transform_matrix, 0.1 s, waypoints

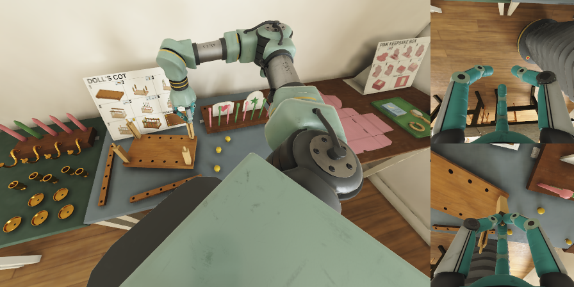R 461 -285 178, -2 -2 -100, -76 -65 3, 3, tips 0 -9 146, 8 5 146, -9 5 146. L 340 369 325, 0 0 -100, 0 -100 0, 38, tips 0 27 147, 23 -14 147, -23 -13 147. Base. Head -46 54. Camera 76 -52 607, 40 -42 -81, -72 -70 0
right matrix: 0.655 -0.755 -0.021 0.461 -0.756 -0.655 -0.017 -0.285 -0.001 0.027 -1.000 0.178; gripper: 0.003; thumb: 0.000 -0.009 0.146; index: 0.008 0.005 0.146; middle: -0.009 0.005 0.146
left matrix: 1.000 0.001 -0.002 0.340 0.001 -1.000 0.000 0.369 -0.002 0.000 -1.000 0.325; gripper: 0.038; thumb: 0.000 0.027 0.147; index: 0.023 -0.014 0.147; middle: -0.023 -0.013 0.147
base: 0.000 0.000 0.000
head: -0.799 0.948

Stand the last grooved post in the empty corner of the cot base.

right matrix: 0.657 -0.754 -0.019 0.461 -0.754 -0.657 -0.015 -0.285 -0.001 0.025 -1.000 0.167; gripper: 0.000; thumb: 0.000 -0.001 0.142; index: -0.002 0.000 0.140; middle: 0.002 -0.001 0.139
left matrix: 1.000 0.001 -0.001 0.339 0.001 -1.000 0.000 0.369 -0.001 0.000 -1.000 0.325; gripper: 0.037; middle: -0.023 -0.014 0.147
base: 0.000 0.000 0.001
head: -0.783 0.949
